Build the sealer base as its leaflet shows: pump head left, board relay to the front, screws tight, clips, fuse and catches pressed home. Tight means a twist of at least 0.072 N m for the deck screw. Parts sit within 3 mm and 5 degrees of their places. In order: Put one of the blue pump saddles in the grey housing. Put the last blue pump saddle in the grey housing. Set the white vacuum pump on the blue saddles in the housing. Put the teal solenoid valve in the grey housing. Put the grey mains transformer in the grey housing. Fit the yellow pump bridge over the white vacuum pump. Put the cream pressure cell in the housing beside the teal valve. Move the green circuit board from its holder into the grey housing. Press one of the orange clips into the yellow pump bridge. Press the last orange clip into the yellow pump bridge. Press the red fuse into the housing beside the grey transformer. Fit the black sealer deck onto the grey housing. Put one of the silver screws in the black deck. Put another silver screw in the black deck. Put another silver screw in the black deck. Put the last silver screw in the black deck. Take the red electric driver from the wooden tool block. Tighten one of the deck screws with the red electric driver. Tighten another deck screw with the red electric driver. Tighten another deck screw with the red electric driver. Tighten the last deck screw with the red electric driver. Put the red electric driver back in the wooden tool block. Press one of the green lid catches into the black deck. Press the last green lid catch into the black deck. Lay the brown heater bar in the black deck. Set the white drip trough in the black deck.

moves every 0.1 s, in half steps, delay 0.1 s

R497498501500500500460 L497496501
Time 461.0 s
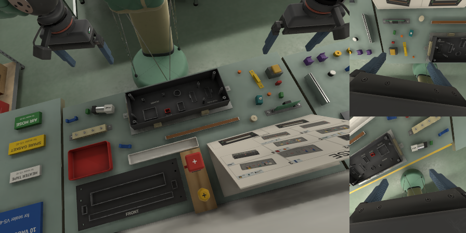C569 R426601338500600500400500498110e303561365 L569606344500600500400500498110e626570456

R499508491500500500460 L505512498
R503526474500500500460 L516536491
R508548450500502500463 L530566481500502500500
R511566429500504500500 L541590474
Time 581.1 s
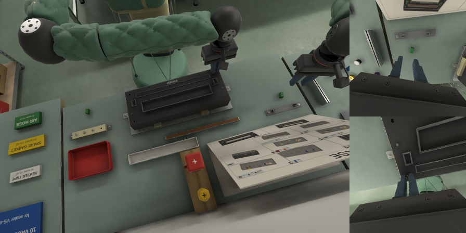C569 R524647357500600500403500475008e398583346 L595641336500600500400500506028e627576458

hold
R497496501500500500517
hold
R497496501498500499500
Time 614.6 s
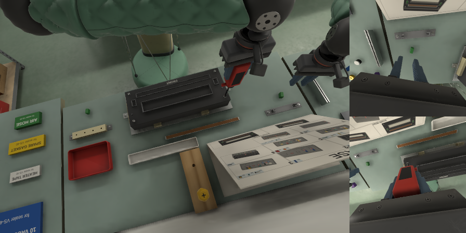C569 R532610328499600500403499475042e407561350 L595641336500600500400500506028e627576458

R499512504
hold
hold
hold
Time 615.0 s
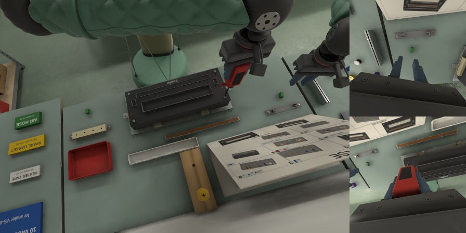C569 R532611328499600500403499475042e407562350 L595641336500600500400500506028e627576458

hold
hold
hold
hold
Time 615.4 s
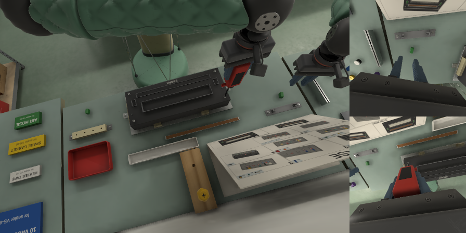C569 R532611328500600500404500473042e407562350 L595641336500600500400500506028e627576458

hold
hold
hold
hold
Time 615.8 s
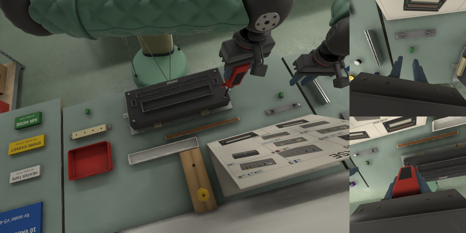C569 R532611328500600500404500473042e407562350 L595641336500600500400500506028e627576458

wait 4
R499504504501502498500
R499498504501500498500
R499498504501494498500
R499496504501490498500
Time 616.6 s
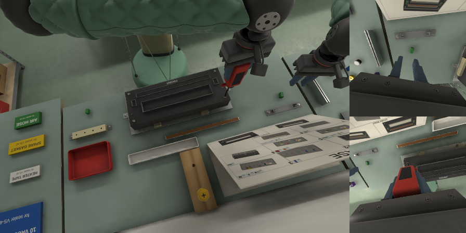C569 R532611328499600500404499472042e407562350 L595642336500600500400500506028e627576458

R499494504
R499490504
R497484503
R497482503
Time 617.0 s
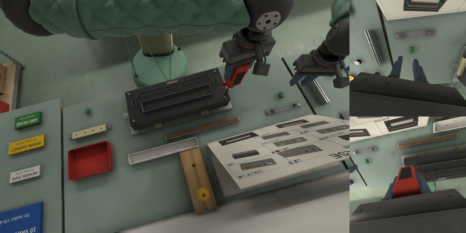C569 R532610328499600500405499469042e407561350 L595641336500600500400500506028e627576458

R497486501
hold
hold
hold
R495480515
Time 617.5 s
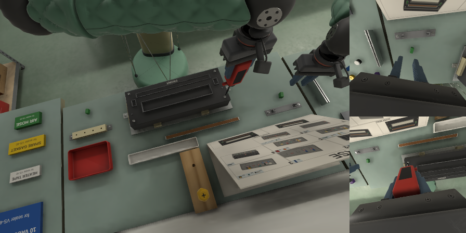C569 R532609328500600500405500469042e407561350 L595641336500600500400500506028e627576458

R488468532
R481468563500504500500
R474480590500506500500
R471488604500506500500
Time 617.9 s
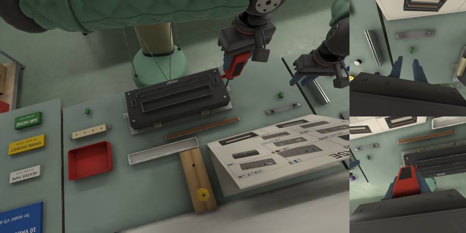C569 R530605334500600500405500470042e404558350 L595641336500600500400500506028e627576458

R471494598502508501500
R479506575
R487516548
R494512523
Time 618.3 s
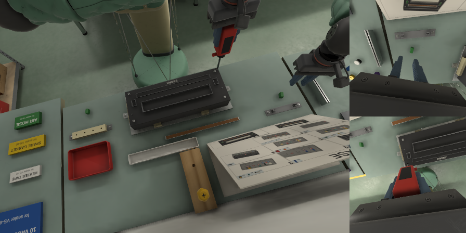C569 R525604354500600500403500474042e398557349 L595641336500600500400500506028e627576458

hold
R497494503500502500500
hold
hold
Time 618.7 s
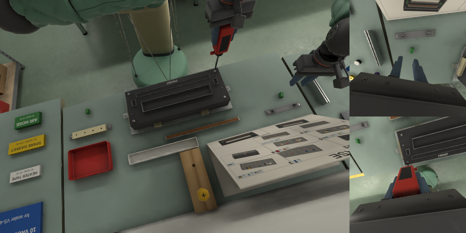C569 R525606356500600501403500474042e398558349 L595641336500600500400500506028e627576458

R499502502498500499500
R500510500
R499512502
R497508501
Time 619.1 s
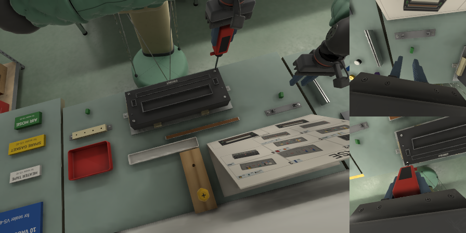C569 R525607356500600500403500475042e398558349 L595641336500600500400500506028e627576458

R497508503
R497508503
R497510501
R497514501
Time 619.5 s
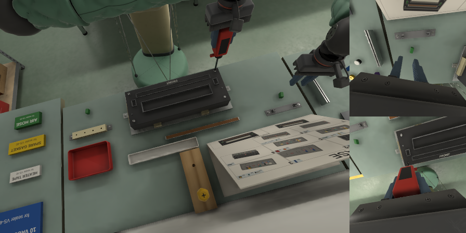C569 R525609356500600500403500475042e398559349 L595641336500600500400500506028e627576458

hold
R499516502
hold
hold
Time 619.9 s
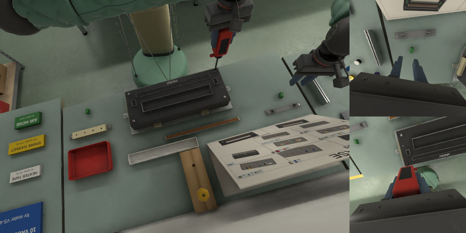C569 R525610356500600500403500475042e398559349 L595641336500600500400500506028e627576458

R497514501
hold
R497514501
hold
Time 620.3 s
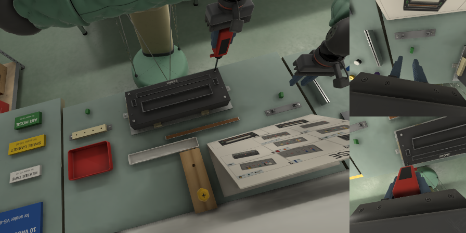C569 R525610356500600500403500475042e398559349 L595641336500600500400500506028e627576458

hold
R497514501
hold
hold
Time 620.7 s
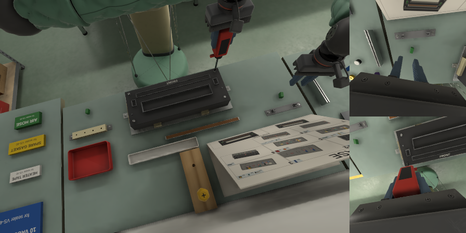C569 R525610356500600500403500475042e398559349 L595641336500600500400500506028e627576458

hold
hold
hold
hold
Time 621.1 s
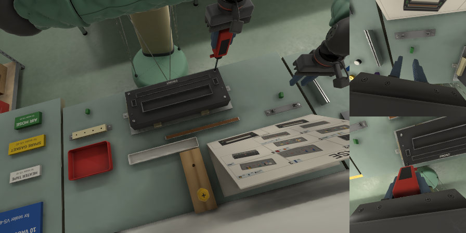C569 R525610356500600500403500475042e398560348 L595641336500600500400500506028e627576458

hold
R497514503
hold
hold
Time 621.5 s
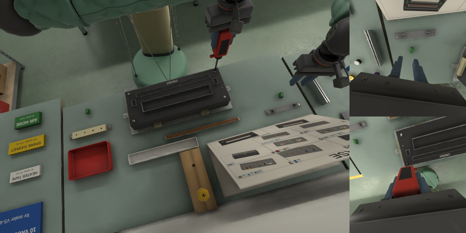C569 R525610356500600500403500475042e398560348 L595641336500600500400500506028e627576458

hold
hold
hold
R497510501
